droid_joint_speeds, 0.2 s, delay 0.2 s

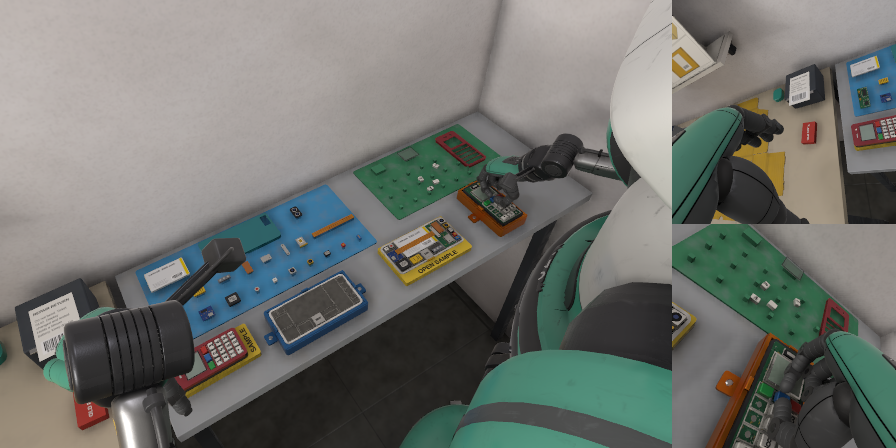R joints -47 30 26 117 23 -44 27, 262 -467 32, -1 0 -100, 90 -44 0, 0, tips 17 35 106, 19 56 108, 7 45 63, -10 43 56, -22 42 51. L joints 19 52 0 134 49 -99 34, 415 274 340, 0 0 -100, -100 0 0, 96, tips 15 12 123, 21 -106 124, 4 -106 125, -12 -107 122, -28 -104 102. Torso joints 342. Base. Camera 116 328 812, 39 -53 -75, -83 -56 -3

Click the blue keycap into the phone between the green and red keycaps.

[0.00, 0.00, 0.00, 0.00, 0.00, 0.00, 0.00, 0.98, 0.000, -0.016, 0.005, -0.002, 0.015, 0.005, 0.000, 0.000, 0.000, 0.000, 0.000, 0.000, 0.000, 0.000, 0.000, 0.01, 0.00, -0.01, 0.00, 0.00, 0.00, 0.00, 0.00, 0.000, 0.000, 0.000, 0.000, 0.000, 0.000, 0.000, 0.000, 0.000, 0.000, 0.000, 0.000, 0.000, 0.000, 0.000, 0.000, 0.000, 0.000, 0.00]
